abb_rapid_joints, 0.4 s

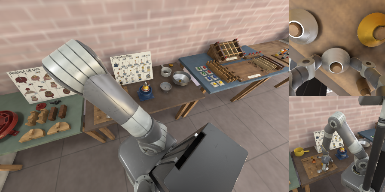R joints -34 29 -31 133 26 29 37, 442 25 24, 1 -2 -100, 36 -93 3, 51, tips 0 -40 176, 30 114 166, 0 34 178, -30 113 166. Torso joints 700. Base. Camera -5 109 792, 45 -39 -80, -65 -76 0
MoveAbsJ [-33.7,28.7,-31.4,133.4,25.6,28.5,36.8], vmax, fine, tool0;
g_MoveTo 50.7;
Set_thumb [0.0,-40.3,175.8];
Set_index [30.3,113.6,165.8];
Set_middle [0.0,33.7,178.1];
Set_ring [-30.3,113.3,166.2];
Set_torso [699.7];
Set_base [0.0,0.0,0.0];

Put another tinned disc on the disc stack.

MoveAbsJ [-36.0,27.0,-34.0,133.6,22.8,30.2,38.4], vmax, fine, tool0;
g_MoveTo 35.8;
Set_thumb [0.0,-33.2,174.8];
Set_index [30.3,101.0,174.0];
Set_middle [0.0,26.0,176.7];
Set_ring [-30.3,103.0,172.6];
Set_base [0.1,0.0,0.0];
